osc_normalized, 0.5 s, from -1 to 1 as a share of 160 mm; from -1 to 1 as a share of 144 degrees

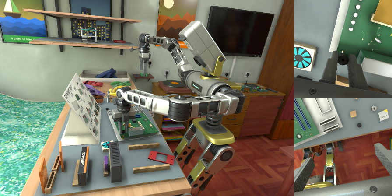R 358 -309 308, 0 0 -100, 0 -100 0, 110. L 524 63 69, 0 0 -100, -98 -19 0, 19. Base. Camera 614 821 558, -24 -90 -36, -97 23 8

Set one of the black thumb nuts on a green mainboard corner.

[0.000, 0.000, 0.000, 0.000, 0.000, 0.000, -1.00, -0.002, -0.001, -0.043, -0.002, -0.003, 0.004, 0.99, 0.000, 0.000, 0.000]
